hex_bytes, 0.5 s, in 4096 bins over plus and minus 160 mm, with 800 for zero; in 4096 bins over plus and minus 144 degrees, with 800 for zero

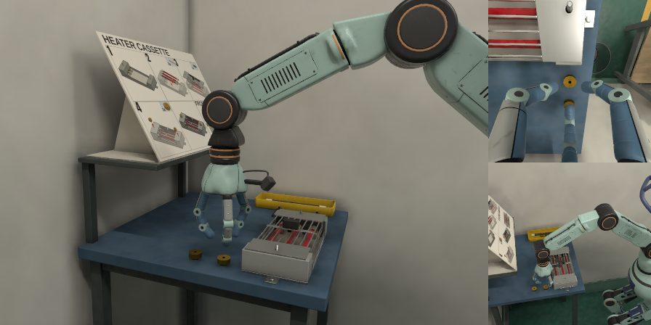R -33 279 700, 1 100 0, -76 1 -65, 42, tips 0 -29 147, 25 15 147, -25 15 146. Base. Camera 345, 1 18 98, 100 -3 0

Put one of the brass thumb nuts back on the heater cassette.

7F681C85B80080280EB3A800800800800800800800800800800800800
